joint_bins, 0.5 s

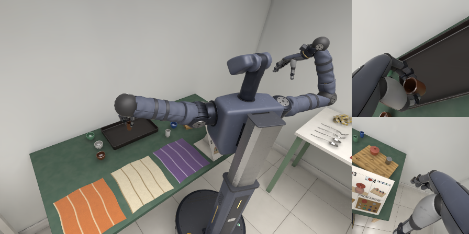R joints 107 87 -36 116 -58 115 -146, 260 -361 1322, -6 13 -99, 97 25 -3, 96, tips 15 -12 123, 21 106 124, 4 106 125, -13 107 122, -28 104 102. L joints 23 111 -54 120 46 -40 84, 388 539 954, 1 0 -100, -82 -58 -1, 27, tips 15 -23 124, 24 -65 126, 6 -65 125, -10 -43 56, -22 -42 51. Torso joints 722. Base. Camera -630 534 1760, 77 -23 -59, -24 -97 7

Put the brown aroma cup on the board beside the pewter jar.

128 128 128 128 128 128 128 255 128 128 128 128 128 128 128 128 128 128 128 128 128 128 128 125 84 165 164 115 72 110 33 128 128 128 128 128 128 128 128 128 128 128 128 128 128 128 128 128 128 128
